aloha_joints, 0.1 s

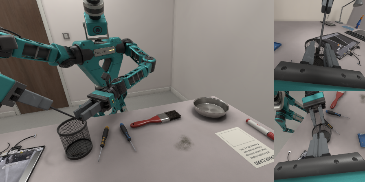R joints -50 124 33 48 -21 108 -111, 446 -445 209, -11 66 -74, 99 14 -2, 5. L joints 73 -14 -93 67 -27 -4 -78, 431 -356 120, 21 -97 -8, -98 -21 0, 27. Torso joints 140. Camera 846 -504 369, -64 65 -41, 73 68 -7
[1.273, -0.244, -1.628, 1.163, -0.471, -0.072, -1.369, 0.28, -0.871, 2.164, 0.573, 0.843, -0.374, 1.880, -1.934, 0.05, 0.140]

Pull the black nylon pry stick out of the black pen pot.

[1.262, -0.247, -1.618, 1.145, -0.480, -0.056, -1.375, 0.23, -0.877, 2.165, 0.575, 0.837, -0.369, 1.883, -1.936, 0.00, 0.140]
